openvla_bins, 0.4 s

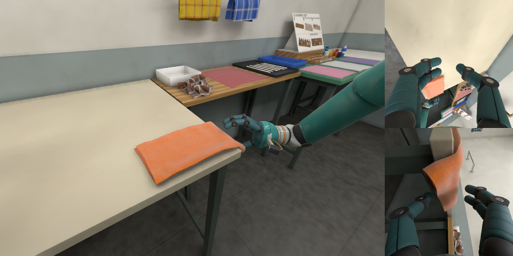R 104 21 480, -100 -1 -1, 1 -82 -57, 62, tips 0 -40 146, 12 39 147, -12 39 147. L -323 28 183, 1 38 92, -47 -81 34, 28, tips 0 23 145, 12 -22 147, -12 -22 146. Base. Head -31 34. Camera 1061, 0 -83 -56

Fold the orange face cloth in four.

123 126 125 128 128 128 102 128 135 127 128 123 127 128 124 127 128 128 128 128 128 128 56 128 128 128 128 128 128 128 128 128 128 128 128 128 128
